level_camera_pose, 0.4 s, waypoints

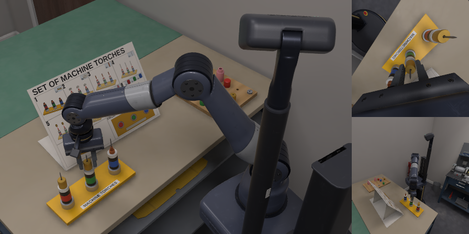R -269 1018 903, -1 100 0, -97 0 -26, 30. Base. Camera 1147, 0 67 74, 100 0 0
R433754476499600500403500474030 B500500500

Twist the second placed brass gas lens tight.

R433754476500600501463500407030
